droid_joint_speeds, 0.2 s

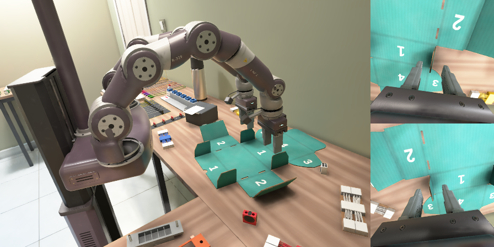R joints -6 42 23 70 4 40 -5, 556 -130 985, 8 5 -100, -13 99 4, 45. L joints -11 47 26 59 3 47 16, 559 86 972, 1 -4 -100, -13 99 -4, 45. Torso joints 804. Base. Camera 172 -792 1461, 12 89 -44, 97 -20 -13

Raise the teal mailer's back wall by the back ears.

[-0.02, -0.07, 0.04, 0.09, -0.18, -0.08, 0.16, 0.52, -0.01, 0.05, -0.03, -0.05, -0.12, 0.06, 0.09, 0.52, 0.001, 0.000, 0.000, 0.00]
